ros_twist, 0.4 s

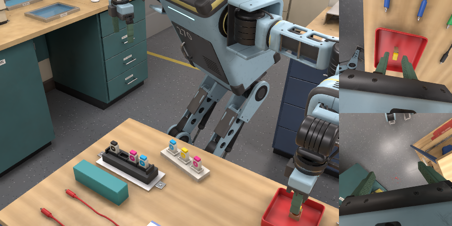R 343 -125 211, 0 0 -100, 0 100 0, 110. L 302 717 58, -1 0 -100, 93 37 -1, 33. Camera 875 1045 724, -44 -70 -57, -85 53 0

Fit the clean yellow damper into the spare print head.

right_twist: {linear: {x: 0.000, y: 0.000, z: 0.000}, angular: {x: 0.00, y: 0.00, z: 0.00}}
right_gripper: {position: 0.110}
left_twist: {linear: {x: 0.046, y: -0.125, z: 0.091}, angular: {x: 0.00, y: -0.01, z: -0.07}}
left_gripper: {position: 0.033}
